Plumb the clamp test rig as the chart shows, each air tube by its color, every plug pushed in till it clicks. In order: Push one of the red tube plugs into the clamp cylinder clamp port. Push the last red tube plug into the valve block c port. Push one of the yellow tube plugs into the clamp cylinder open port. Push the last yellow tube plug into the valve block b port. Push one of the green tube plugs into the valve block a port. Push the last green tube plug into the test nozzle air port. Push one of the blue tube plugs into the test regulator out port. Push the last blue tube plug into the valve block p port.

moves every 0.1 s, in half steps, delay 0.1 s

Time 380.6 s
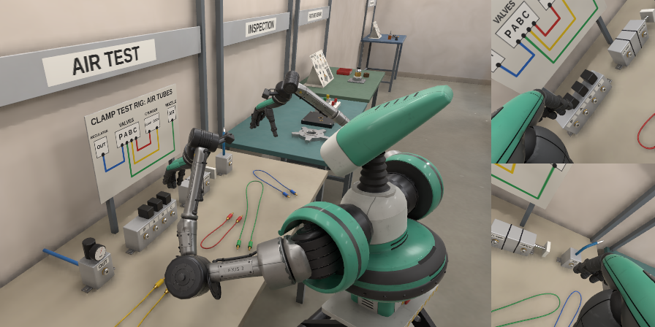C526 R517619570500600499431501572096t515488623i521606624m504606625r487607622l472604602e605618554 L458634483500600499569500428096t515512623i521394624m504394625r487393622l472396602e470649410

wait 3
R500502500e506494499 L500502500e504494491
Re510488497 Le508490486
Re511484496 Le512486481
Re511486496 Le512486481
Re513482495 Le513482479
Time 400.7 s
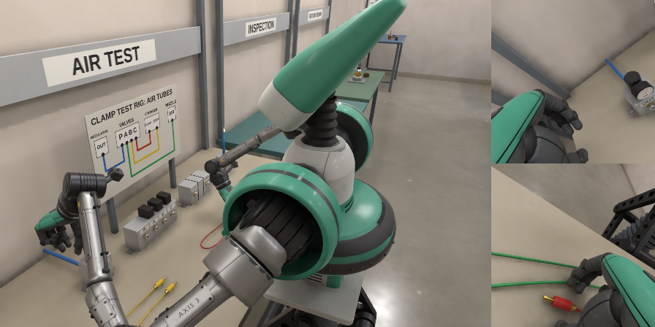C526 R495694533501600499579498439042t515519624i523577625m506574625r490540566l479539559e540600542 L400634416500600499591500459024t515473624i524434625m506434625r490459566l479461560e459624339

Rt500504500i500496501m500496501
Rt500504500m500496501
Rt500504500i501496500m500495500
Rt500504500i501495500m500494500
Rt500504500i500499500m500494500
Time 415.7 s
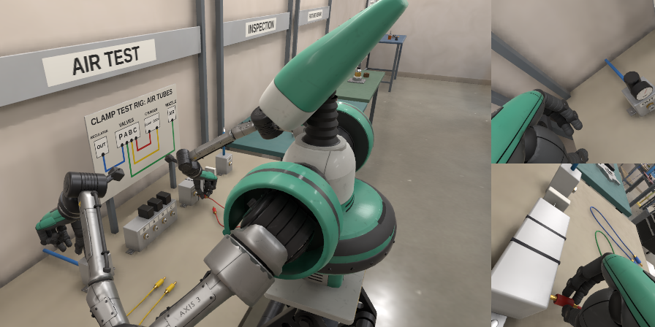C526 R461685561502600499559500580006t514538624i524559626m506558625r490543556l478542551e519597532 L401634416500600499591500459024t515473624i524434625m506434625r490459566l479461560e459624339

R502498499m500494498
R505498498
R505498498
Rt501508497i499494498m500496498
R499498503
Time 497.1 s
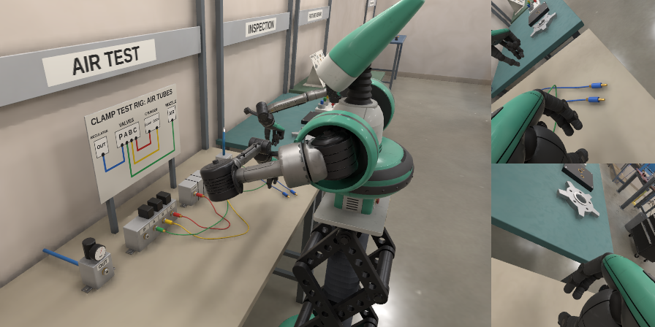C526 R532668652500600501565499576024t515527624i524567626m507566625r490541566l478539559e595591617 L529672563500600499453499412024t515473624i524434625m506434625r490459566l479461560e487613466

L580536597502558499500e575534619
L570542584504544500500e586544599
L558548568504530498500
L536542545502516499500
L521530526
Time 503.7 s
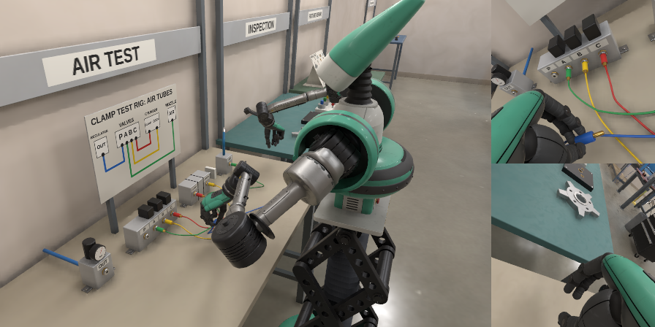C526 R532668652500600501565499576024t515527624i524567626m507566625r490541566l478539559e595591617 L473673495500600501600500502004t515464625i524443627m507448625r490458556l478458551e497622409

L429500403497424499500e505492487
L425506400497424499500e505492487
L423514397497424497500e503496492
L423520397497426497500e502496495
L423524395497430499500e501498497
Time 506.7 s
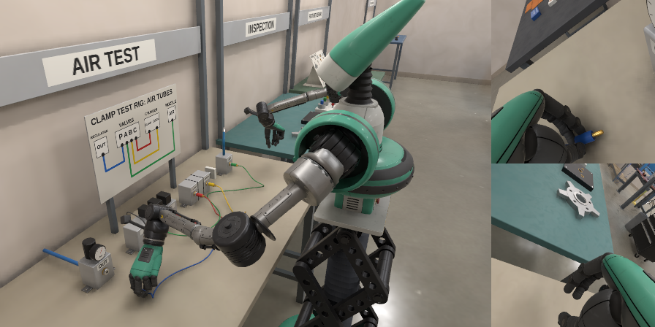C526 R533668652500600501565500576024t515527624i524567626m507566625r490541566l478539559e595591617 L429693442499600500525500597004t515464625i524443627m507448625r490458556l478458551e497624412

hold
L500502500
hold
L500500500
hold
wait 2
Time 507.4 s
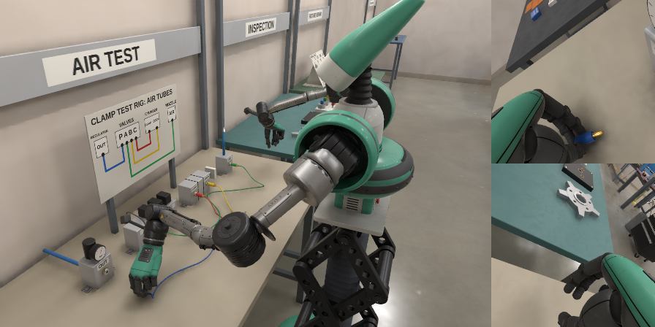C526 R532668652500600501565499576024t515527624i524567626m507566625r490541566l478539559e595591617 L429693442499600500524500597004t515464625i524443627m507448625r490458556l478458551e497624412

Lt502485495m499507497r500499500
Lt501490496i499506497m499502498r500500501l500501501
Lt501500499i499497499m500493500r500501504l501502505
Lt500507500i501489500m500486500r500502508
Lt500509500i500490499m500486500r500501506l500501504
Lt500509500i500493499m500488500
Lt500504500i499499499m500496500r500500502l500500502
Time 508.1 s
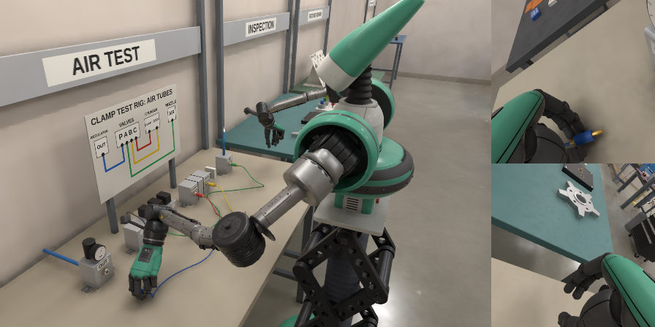C526 R532668652500600501565499576024t515527624i524567626m507566625r490541566l478539559e595591617 L429693442500600500524500597022t515471624i525434626m506434625r490460563l478461556e497624412

Lm500501500r500500502
L500496500t500499500m500502500r500500502
L502488499r500500502l500500502
L503480501499500498500
L503478501
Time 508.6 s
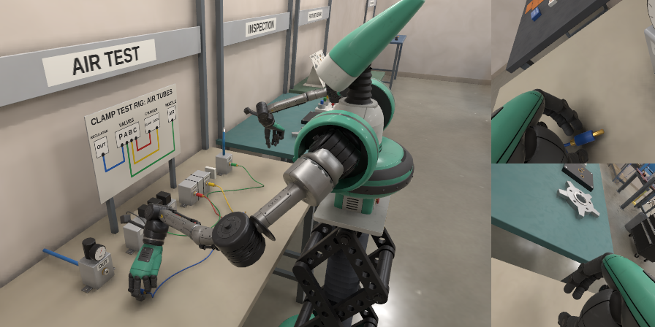C526 R532668652500600501565499576024t515527624i524567626m507566625r490541566l478539559e595591617 L429692442500600500525500597024t515473624i524434625m506433625r490460565l478461558e497624411

L501478502l501500501
L500486500
hold
hold
L497506499500498500500
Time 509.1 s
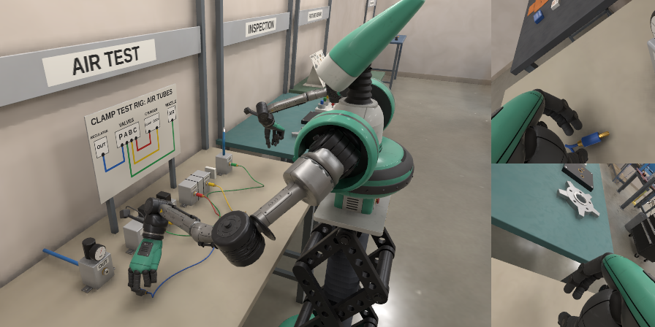C526 R532668652500600501565499576024t515527624i524567626m507566625r490541566l478539559e595591617 L429688442500600500525500597024t515473624i524434625m506433625r490460566l479461560e497623411

L494514501
L494520501500498500500
L496520502
L500516500
L502510499
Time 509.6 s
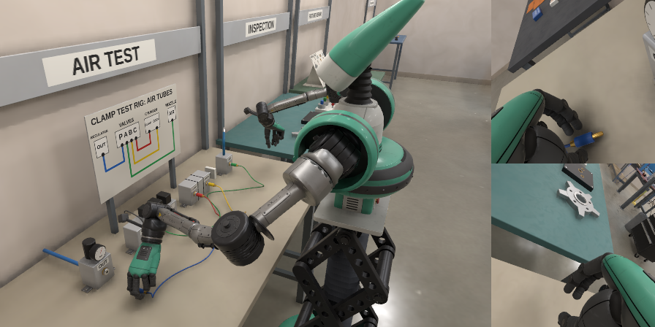C526 R532668652500600501565499576024t515527624i524567626m507566625r490541566l478539559e595591617 L428693442501600500523500597024t515473624i524434625m506433625r490460566l479461560e497624413

hold
L500502500
hold
hold
Lt500498500i500502500m500503500
L500500500t500495500i500504500m500505500
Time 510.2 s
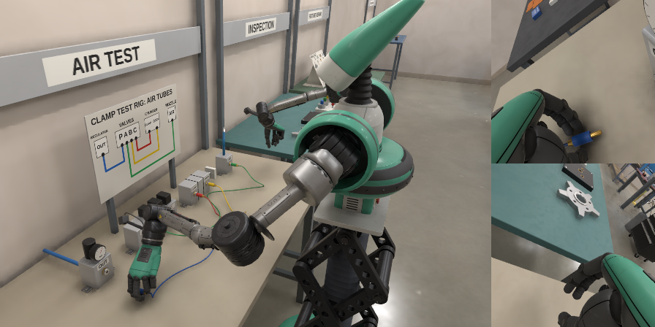C526 R532668652500600501565499576024t515527624i524567626m507566625r490541566l478539559e595591617 L428693442500600500523500597024t515473624i524434625m506433625r490460566l479461560e497625413

hold
Lt500496500i500504500m500505500
Lt500496500i500504500m500505500
Lt500496500i500504500m500505500
Lt500496500i500504500m500505500
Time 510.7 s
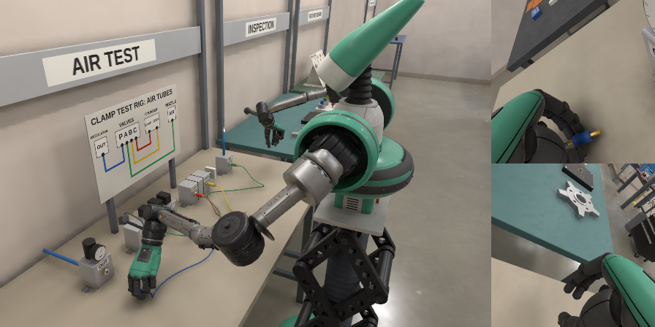C526 R532668652500600501565499576024t515527624i524567626m507566625r490541566l478539559e595591617 L428693442500600500523500597011t515467624i524440625m506441626r490460566l479461560e497625413

Lt500501500i500504500m500500499
Lt500497499i500501500m500502499
Lt501492497i499502499m500503498r500500498l500500499
Lt501486496i499503498m499506498r500500497l500500497
L500498500t501486496i499506498m499507498
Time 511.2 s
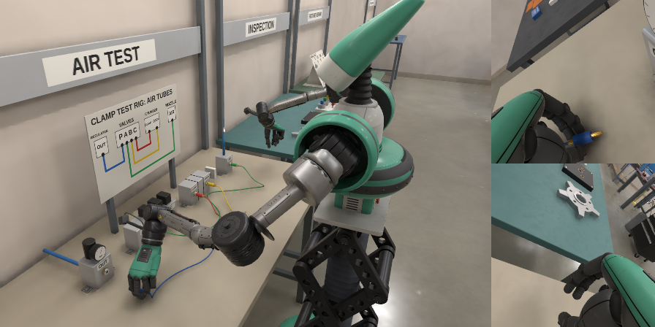C526 R532668652500600501565499576024t515527624i524567626m507566625r490541566l478539559e595591617 L428693442500600500523500597008t515465624i524441625m506443625r490460565l479461559e497625413

L502488499i499506498r500500497
L504474498r500500497l501499498
L509452496t501488496m500506497l501499498
L508438498t501492498i499505499m500504498r500500497l501499498
L488460508500502500500t501491497l500500498
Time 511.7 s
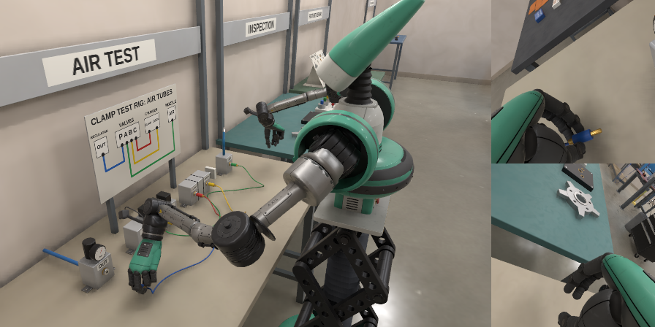C526 R532668652500600501565499576024t515527624i524567626m507566625r490541566l478539559e595591617 L429685441500600500523500597006t515464624i524441625m506444625r490460561l479460555e497622410

L466494518t501490497i499506498m500505498r500499497l500500498
L463514519t501488497i499507498m500506498l500500498
L471512513t501488496r500499498l500499498
L485508507t501487496r500499498
Lt501486495i498508497m499507497
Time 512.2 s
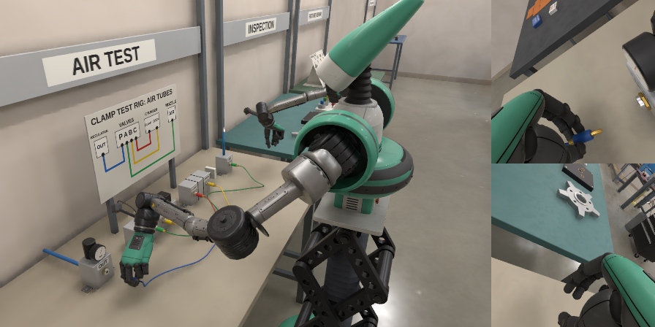C526 R532668652500600501565499576024t515527624i524567626m507566625r490541566l478539559e595591617 L422685445501600500524500597006t515464624i524441626m506444626r490459557l478459552e494623417

Lr499499499l500499499
Lr499499499
hold
Lt501488496i499507498m500505497r500499499
Lt501490497i499506498m500504498
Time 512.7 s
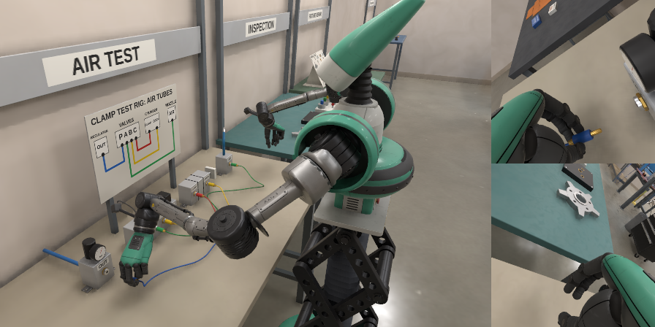C526 R532668652500600501565499576024t515527624i524567626m507566625r490541566l478539559e595591617 L422685445500600500524500597006t515464624i524441626m506445625r490458556l478458551e494623417

hold
hold
hold
hold
L493498499501502502500
L483496497503504505500
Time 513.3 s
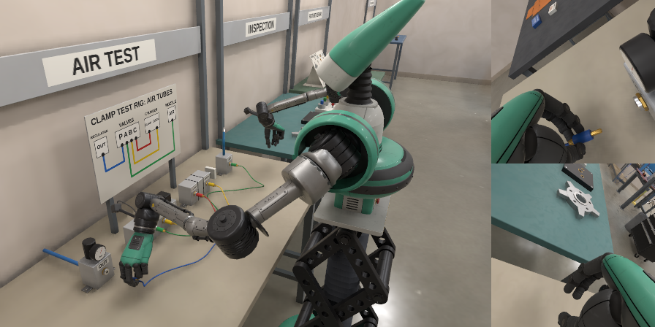C526 R532668652500600501565499576024t515527624i524567626m507566625r490541566l478539559e595591617 L422685445500600500524500597006t515464624i524441626m506444625r490457556l478458551e494623417

L473496499503504507500
L468496502503504507500
L466496507503504507500
L464496508
L469498510502502504500e486492522
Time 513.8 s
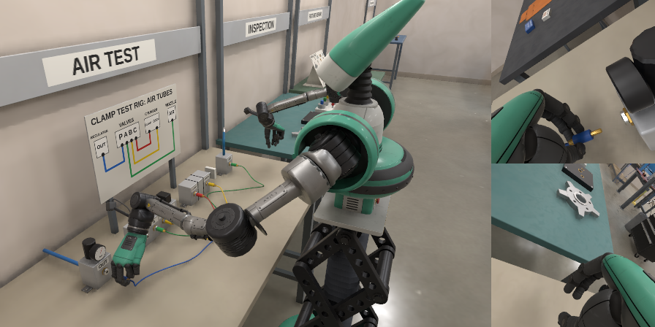C526 R532668652500600501565499576024t515527624i524567626m507566625r490541566l478539559e595591617 L415685446495600503528499596006t515464624i524441626m506444625r490457556l478458551e492622420

L476498511
L483498510t501489497m500505498
L485498507
L490500502
L493500503
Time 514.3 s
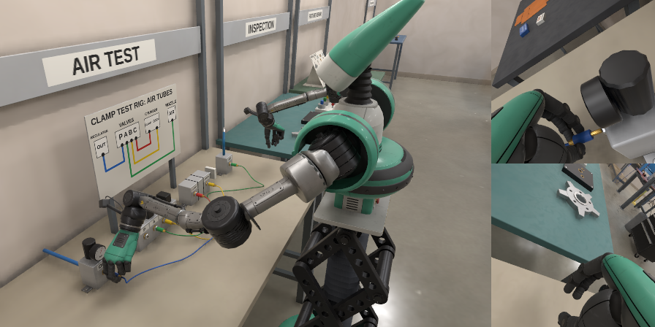C526 R532668652500600501565499576024t515527624i524567626m507566625r490541566l478539559e595591617 L409684448494600503528499596006t514464625i524441626m506445625r490457556l478458551e490621425

hold
hold
hold
L495500503t502488496i499507498
L492500506t502487496m500506497
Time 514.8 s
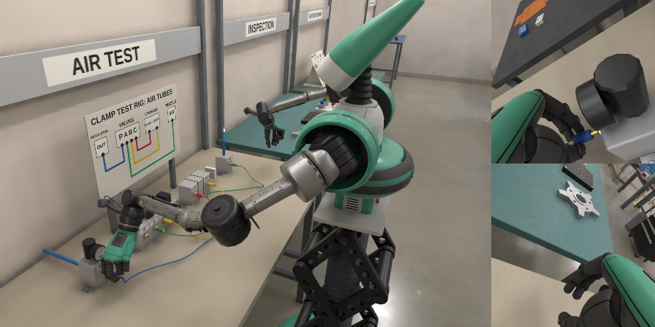C526 R532668652500600501565499576024t515527624i524567626m507566625r490541566l478539559e595591617 L408684448494600503528499596006t514464625i524441626m506445625r490457556l478458551e489621426

L486498509
L485498511t502486495
L484500512i499508497
L481498516
L480496518
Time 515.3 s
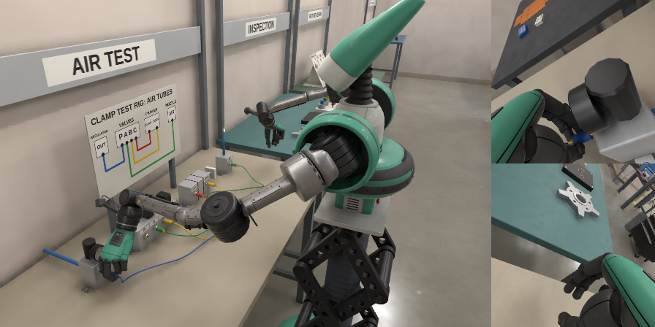C526 R533668652500600501564500576024t515527624i524567626m507566625r490541566l478539559e595591617 L407685449494600503527499596006t514464624i524441626m506444625r490457556l478458551e489621429

L479496521
hold
L486498517
L492498510
L497498503
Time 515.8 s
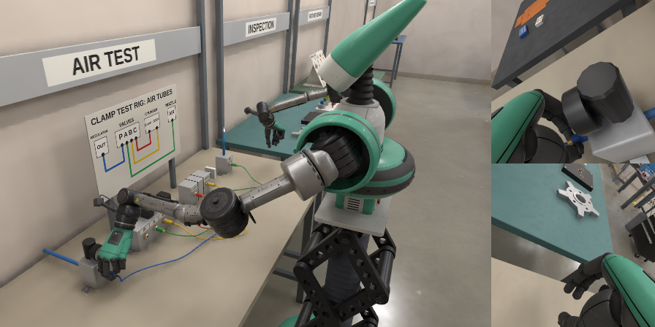C526 R533668651500600501564500576024t515527624i524567626m507566625r490541566l478539559e595591617 L405684450495600502527500596005t513463624i525441626m506444625r490457556l478458551e488621432

L502500499
L504500498
L504500498
hold
hold
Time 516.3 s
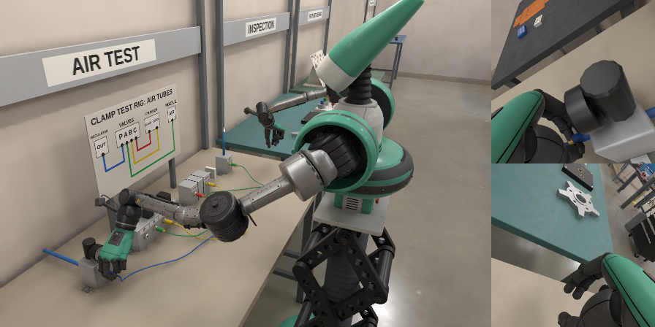C526 R532668652500600501565499576024t515527624i524567626m507566625r490541566l478539559e595591617 L406684450494600503528499596005t515463624i525441626m507444625r490457556l478458551e488621429

hold
Lt501492497i498505498m499502498r500501502l500501501
Lt500502500i499498500m500495500r500502507l501503503
Lt500509500i499494499m500490500r500502506l501502505
Lt500510501i500494500m500489501
Li499494500m500491501r500500502l500501503
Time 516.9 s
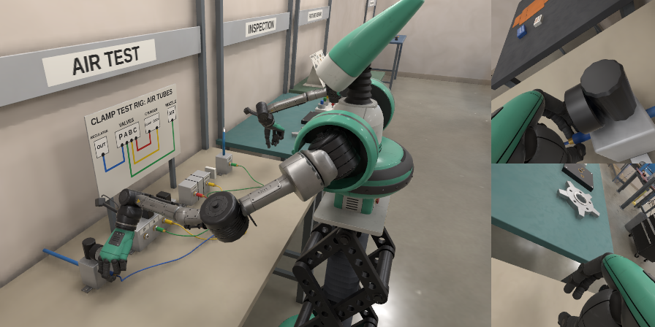C526 R532668652500600501565499576024t515527624i524567626m507566625r490541566l478539559e595591617 L406685449494600503528499596015t515468624i524437625m507438625r490459562l479460555e489621429

Lt500503500i500497500m500497500r500500502l500500502
Li500499500r500500502
L502498499m500501500r500500502l500500502
L505488497i500501500r500500502
L514474491l500500502
L532456483l501500501
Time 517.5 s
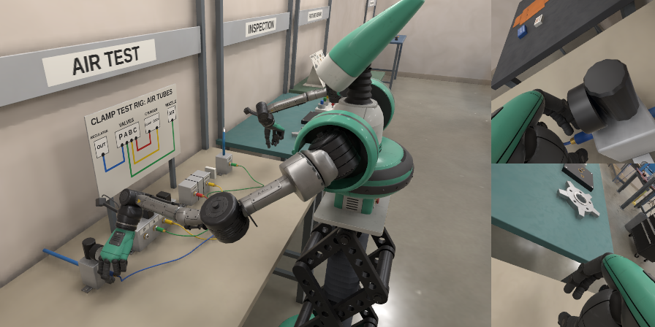C526 R532668652500600501565499576024t515527624i524567626m507566625r490541566l478539559e595591617 L407684449494600503528499596024t515473624i524433625m506433625r490459565l478461558e489621428

L552446480500504500500
L575452496500518500500e529482414
L593468521499534498500
L597488557500544496500
L589500582500550496500
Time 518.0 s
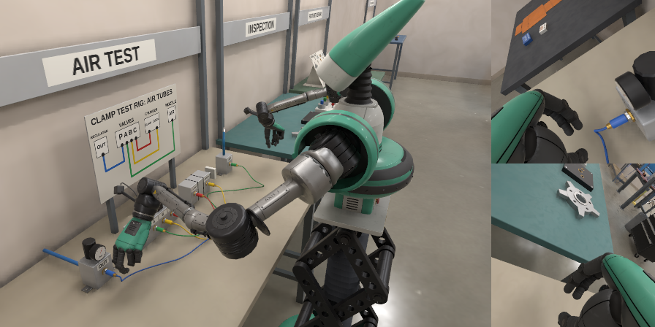C526 R532668652500600501565499576024t515527624i524567626m507566625r490541566l478539559e595591617 L424673450494600503543500590024t515473624i524434625m506433626r490459566l479461559e496618407

L582504596498554496500
L581506599498556496500
L579506600499560498500e500506504
L580506597499562498500
L579504595499564498500
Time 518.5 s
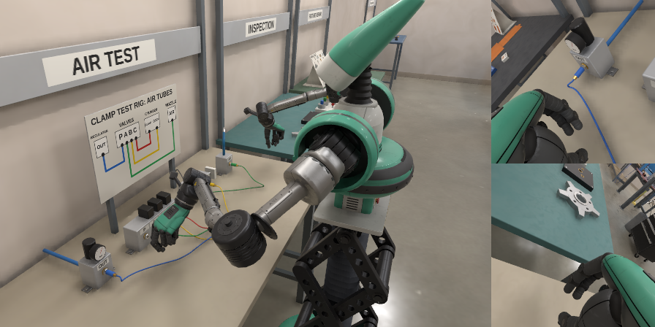C526 R532668652500600501565499576024t515527624i524567626m507566625r490541566l478539559e595591617 L446674474498600503581500558024t515473624i524434625m506433626r490459566l479461559e497620408

L580504597499566498500
L580504597499566498500
L580504597499564498500e492514530
L580504597500562500500e488514536
L580504597500560500500e489516543
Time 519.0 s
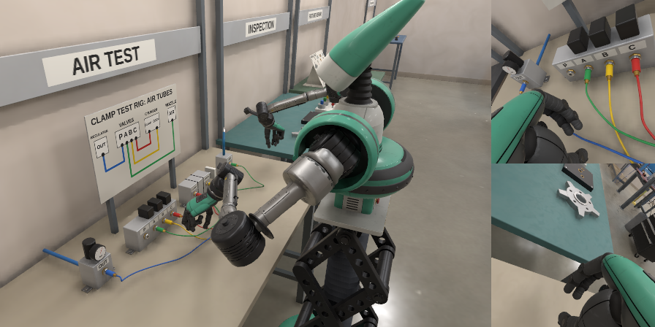C526 R532668652500600501565499576024t515527624i524567626m507566625r490541566l478539559e595591617 L465675497501600502600499509024t515473624i524434625m506433626r490459566l479461559e496624413

L579506595498558501500e490520551
L579504595500554500500e492520559
L579510595500548500500e494524564
L578514592501544502500e499524569
L565534578501534502500e506526561
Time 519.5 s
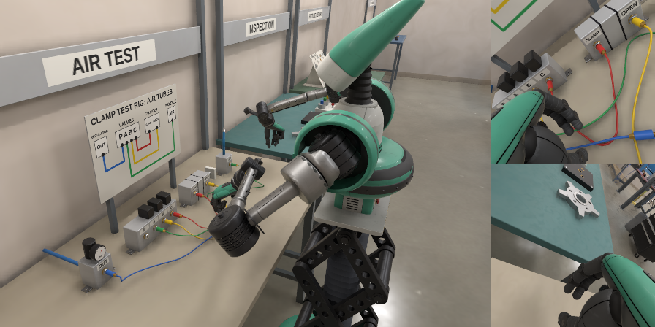C526 R532668652500600501565499576024t515527624i524567626m507566625r490541566l478539559e595591617 L487678524501600500590499456024t515473624i524434625m506433626r490459566l479461559e494630431

L548550557500522500500e513526547
L531550534502510499500e513522529
L517534517
L505518506502500499500
hold
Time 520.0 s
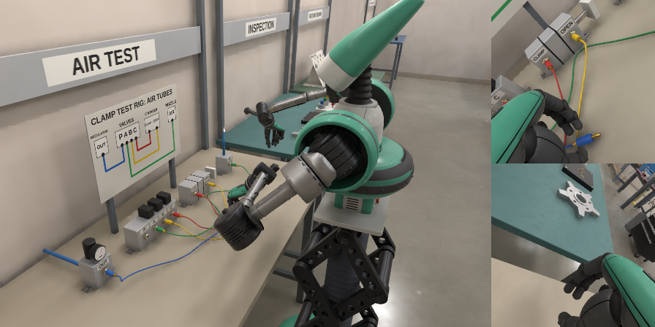C526 R532668652500600501565499576024t515527624i524567626m507566625r490541566l478539559e595591617 L497688535500600500583500444024t515473624i524434625m506433626r490459566l479461559e496635439

hold
hold
hold
L485498491500498500500
L472496487
L476496491
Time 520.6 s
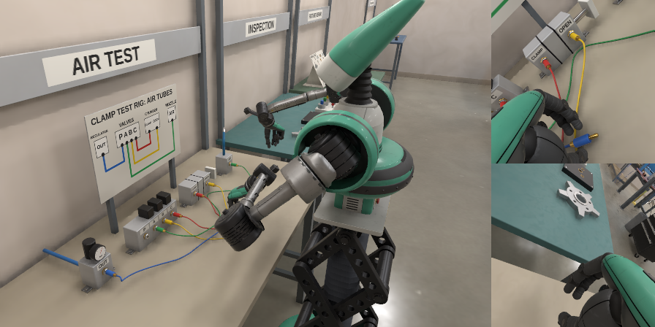C526 R532668652500600501565500576024t515527624i524567626m507566625r490541566l478539559e595591617 L495688535500600500583500445024t515473624i524434625m506433626r490459566l479461559e496634437

hold
hold
hold
L500504500t500504500i500496500m500496500
L500510500500498500500
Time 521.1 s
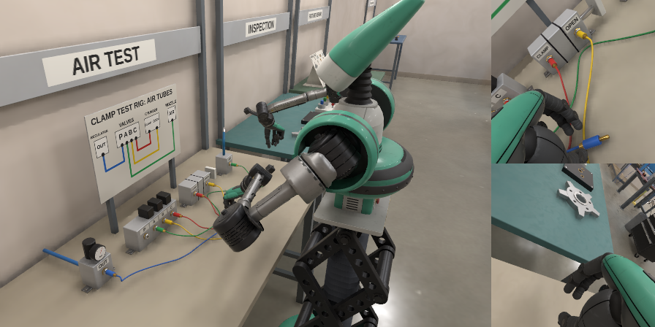C526 R532668652500600501565500576024t515527624i524567626m507566625r490541566l478539559e595591617 L493688534500600500583500445024t515473624i524434625m506433626r490459566l479461559e496634436

L499518498
L500524500
L502524499
L503522501
L500516500
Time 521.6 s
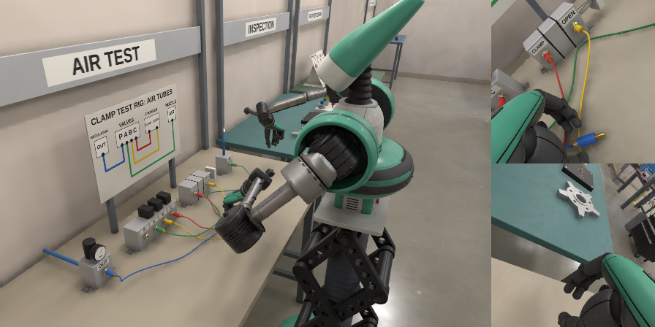C526 R532668652500600501565499576024t515527624i524567626m507566625r490541566l478539559e595591617 L493693534501600500584499445032t515476624i524430625m507429626r490459566l479461559e497636437

L500510500
L500504500
hold
hold
Lt500495500i500505500m500505500
hold
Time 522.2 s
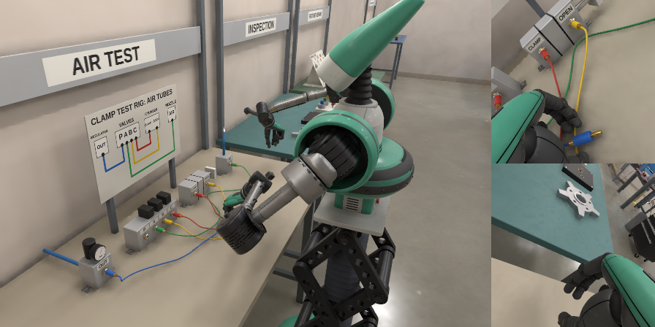C526 R532668652500600501565499576024t515527624i524567626m507566625r490541566l478539559e595591617 L493695534500600500584500445031t515476624i524431625m506430625r490459566l479461559e498636437

Lt500495500i500505500
Lt500495500i500505500m500505500
Li500505500m500505500
Lt500495500i500505500m500505500
Lt500495500i500505500m500505500
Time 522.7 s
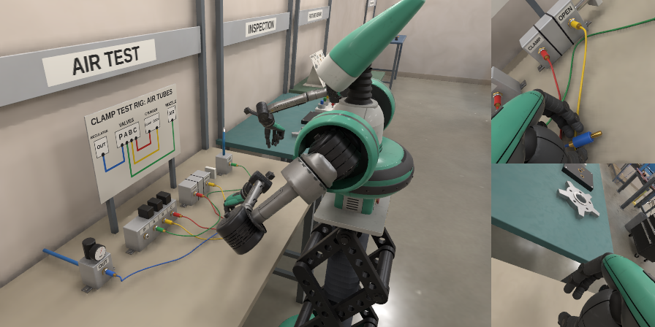C526 R533668652500600501565499576024t515527624i524567626m507566625r490541566l478539559e595591617 L493695534501600500584500445017t515471625i524439625m506438625r490459566l479461559e498636437

Lt500495500i500505500m500505500
Lt500494500i500505500m500505500
Lt500494500i500506500m500506500
Lt500499500i499501500m500506500
Lt500499499m500507499
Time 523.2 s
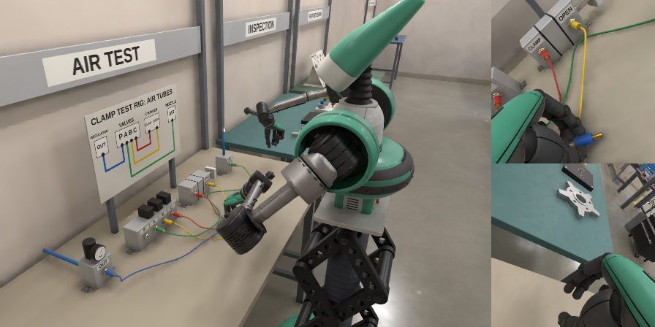C526 R533668652500600501565499576024t515527624i524567626m507566625r490541566l478539559e595591617 L493694534500600500584500445009t515468626i525444626m507443626r490459566l479461559e498636437

Lt501494499i499503499m500503499
Lt501488497i499506498m499504497
Lt501484496i499508498m499505497r500500497l500500498
Lt502481494i498509497m499507496
L499498498r500500497l501500497
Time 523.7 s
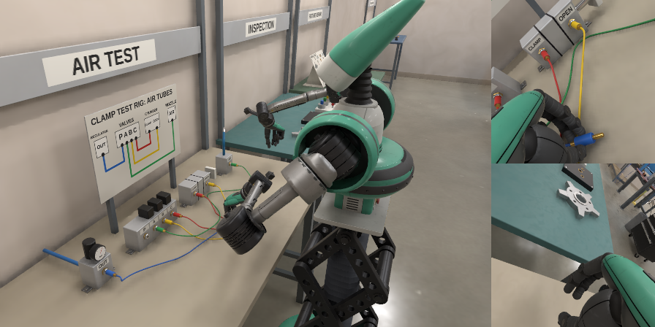C526 R533668652500600501565499576024t515527624i524567626m507566625r490541566l478539559e595591617 L493694534500600500584500445006t514466625i524444626m506445626r490459564l479461558e498636437

L498486496t502483495r500500497l501499497
L495462494500494500500e488486497
L490434487500486500500r500500497l500500498
L479426474498470501500r500500497l500500498
L466438454497450499500
